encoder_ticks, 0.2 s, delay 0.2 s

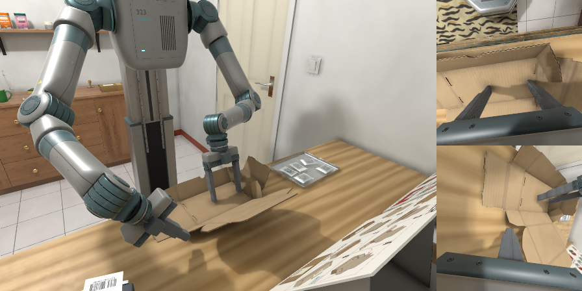R joints 46 28 -51 55 90 -71 7, 668 -180 56, -2 62 -79, 0 79 62, 0. L joints 31 18 -63 98 20 -88 63, 542 52 18, 32 0 -95, -2 100 0, 100. Torso joints 904. Base. Camera 1107 -373 567, -74 50 -45, 55 83 2
2566,2362,1463,2674,3071,1238,2127,0,2401,2251,1326,3158,2270,1052,2766,100,904,0,0,2048

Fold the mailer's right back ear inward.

2513,2387,1448,2818,3032,1281,2232,0,2394,2249,1324,3136,2265,1075,2763,100,903,0,0,2048
